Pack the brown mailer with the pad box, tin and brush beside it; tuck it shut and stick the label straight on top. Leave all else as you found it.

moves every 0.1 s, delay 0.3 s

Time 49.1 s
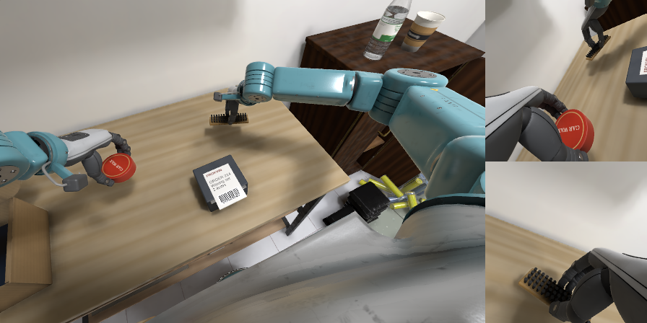C556 R492610372474596497488500599027t515524624i521564625m504567626e579559328 L430593312497600503490502401062t515491625i521414625m504414625e380557233

B495529500
B493537500
B492544500
B491550500
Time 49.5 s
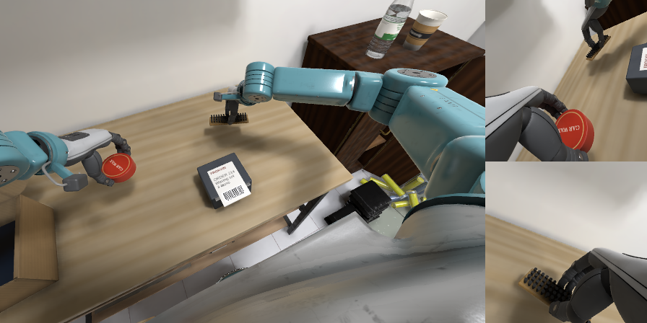C556 R492610372474596497488500599027t515524624i521564625m504567625e578559327 L430593312497600503490502401062t515491625i521414625m504414625e379557233

B491555500
B490560500
B489564500
B488566500
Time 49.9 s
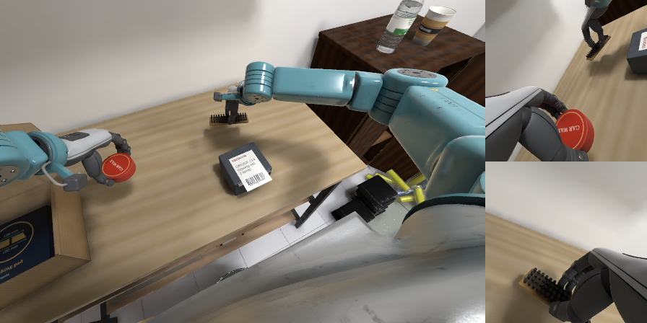C556 R492610372474596497488500599027t515524624i521564625m505567625e578559327 L430593312497600503490502401062t515491625i521414625m504414625e379557233

B488567500
Rt501512498m500497500 B489567500
Rt501510498i499493498m500498500 B489566500
B489564501
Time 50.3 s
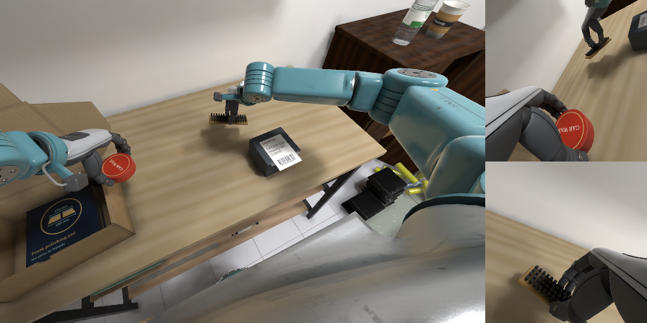C556 R492610372474596497488500599026t515524624i521564625m505565624e579559328 L430593312497600503490502401062t515491625i521414625m504414625e380557233

B489561501
B490557500
B491552500
B492546500
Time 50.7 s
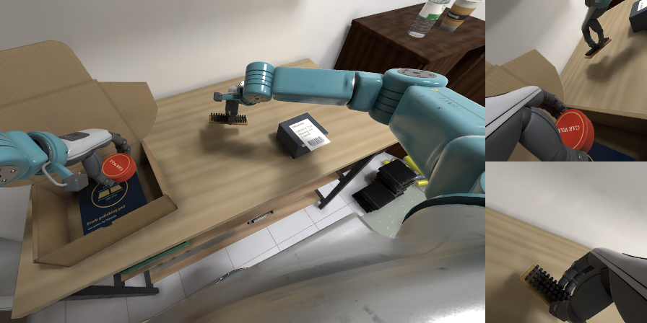C556 R492610372474597497488500599026t515524625i521564625m505565625e576559326 L430593312497600503490502401062t515491625i521414625m504414625e377557231

B493540500
L501499500 B495533500
B496524500
B497516500
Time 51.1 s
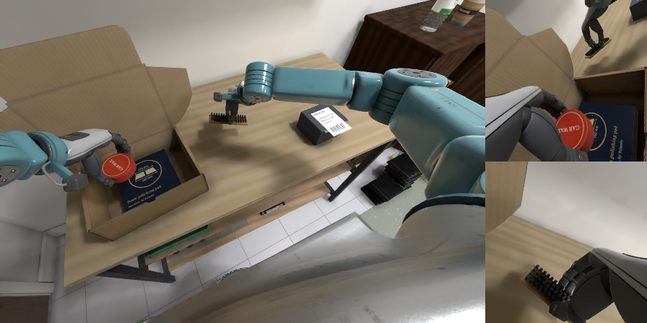C556 R492610372474597497488500599026t515524624i521564625m505565625e577559326 L430593312498600503490503401062t515491625i521414625m504414625e378557232

B499507500
hold
Li499510500m501503500
hold
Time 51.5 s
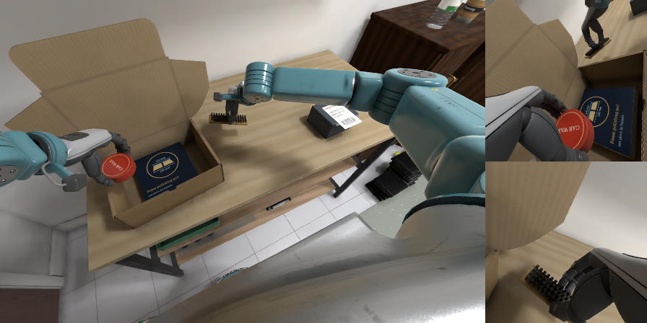C556 R492610372474597497488500599026t515524624i521564625m505565625e579559328 L430593312498600503490503401062t515491625i521414625m504414625e380557233

hold
hold
hold
R501492489500488500500 L501505512499510500500
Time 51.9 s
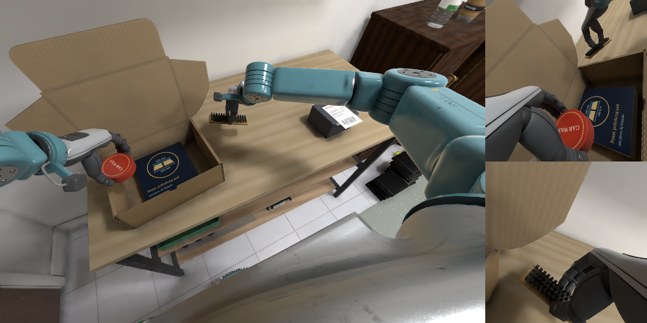C556 R492610372474596497488500599026t515524624i521564625m505565625e578559327 L430593312497600503490502401062t515491625i521413625m505414625e379557233

R502484477500477500500 L502509523499519499500
R502481473500472500500 L503511528499523498500
R501482473499472500500t501512498i500492498 L503511527498522499500
R499482472499472500500t501514497i500491498 L503510527498521499500
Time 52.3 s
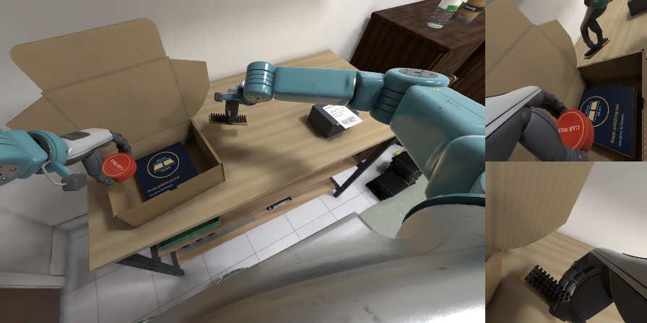C556 R492609370474596495482500598026t515524624i521564625m505565625e580558327 L430594313497600502485502401062t515491625i521413625m505414625e380557234

R499483471500471501500m500497499 L503509525499519499500
R499483471500471501500i500490497 L502506515500512500500
R498483470500472500500e503487501
R497483469500472500500 L499500500501501500500
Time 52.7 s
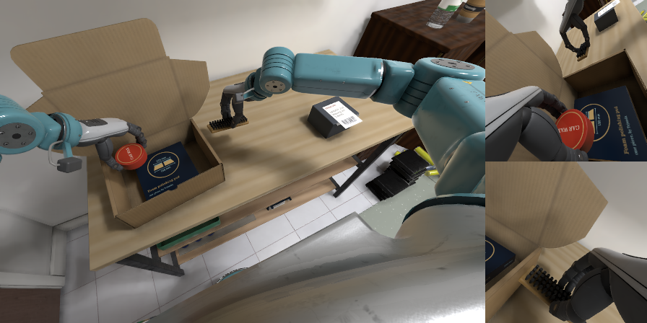C556 R493602358478597485444500583026t515525625i521565626m505565625e588553326 L432599325500600499454499411062t515491625i521413625m505414625e384558242

R496485471500473500500
R498491482500483500500
hold
R500499499t501512497i499492497m499498499
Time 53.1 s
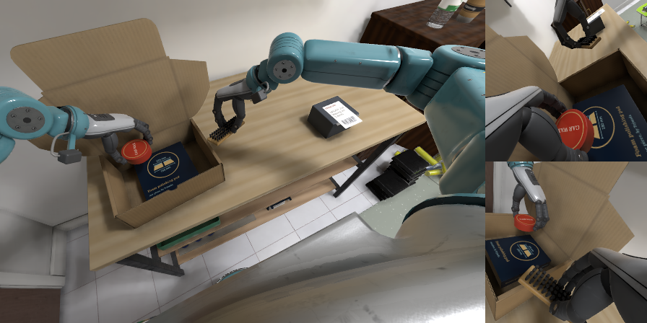C556 R492594345485597478415499553025t515525625i521564626m505565625e591548326 L432600329500600500445500417062t515491625i521413625m505414625e386559246

R500500500t501510498i499493498m499498500
L500502500
L500517500
Ri500492498 L500533501
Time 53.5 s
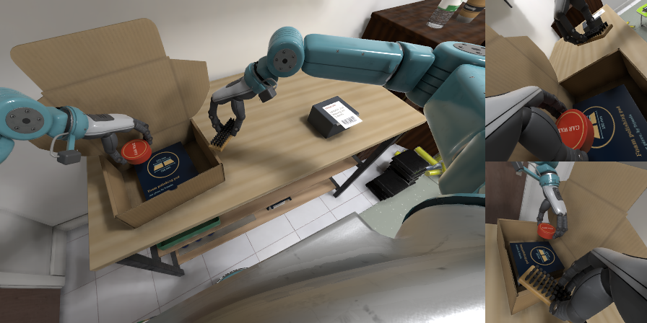C556 R492592340489597477408499540026t515525625i521565626m504565625e590548326 L432600329500600500445500417062t515491625i521413625m505414625e386559246

L499538501
L499533500
L500526500
L501519500
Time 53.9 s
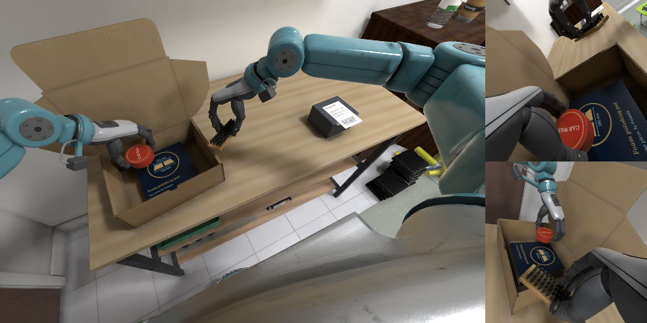C556 R492592340489597476408499540026t515525625i521565626m504566625e590548326 L432607329500600500445500417062t515491625i521413625m505414625e387562245

L500510500
hold
hold
R493500499 Lt501493500i500505500m500502500
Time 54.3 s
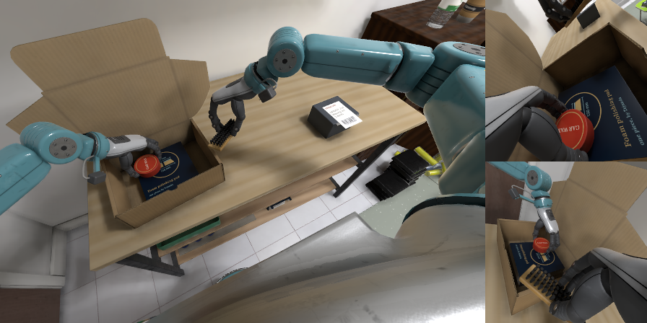C556 R492592340489597476408499540026t515524625i521565626m504566625e590548326 L432619329501600500445500417062t515491625i521413625m505414625e389567245

R486499497500500499500 L500500500t500501500i500501500m500501500
R482498495 L500499500i500499500m500499500
R482499495 L500498500t500501500i500498500m500498500
R482500495 L500495500t500501500i500497500m500497500
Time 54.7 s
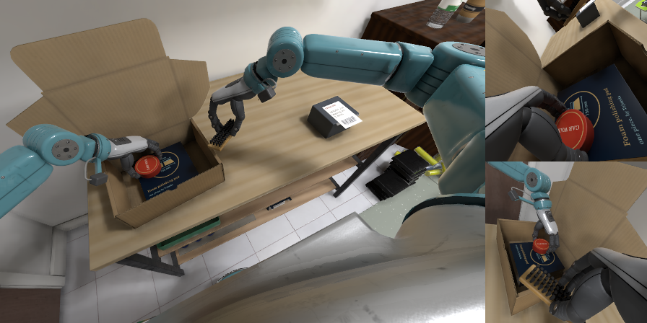C556 R491592340489597477408499540026t515524625i521565626m504566625e589548326 L432620329500600500445500417063t515491625i521413625m505414625e389568245

R482500495 L500491500t500503500i500497500m500497500e497492501
R480501494500499501500 L500481500t500508500i500493500m500492500
R479502492499499501500 L499471499500499500500i500495500m499494500
R478504491 L498461494501497497500
